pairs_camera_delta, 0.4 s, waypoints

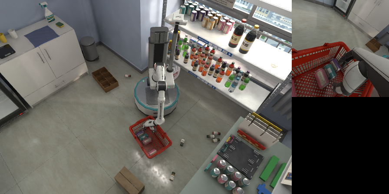R 34 417 2288, 2 70 72, -90 -30 31, 78, tips 21 17 176, 34 116 178, 9 116 178, -14 57 94, -30 56 85. Base. Camera 2333, 1 -59 -81

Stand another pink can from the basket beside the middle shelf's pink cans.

position x=+0 y=+0 z=-1 rotation rx=+0.1 ry=-0.2 rz=-0.1 grip=+1 thumb thumb_x=+0 thumb_y=+0 thumb_z=+0 index index_x=+0 index_y=+0 index_z=+0 middle middle_x=+0 middle_y=+0 middle_z=+0 ring ring_x=+0 ring_y=+0 ring_z=+0 little little_x=+0 little_y=+0 little_z=+0 | base forward=+51 left=+89 turn_left=-9.6
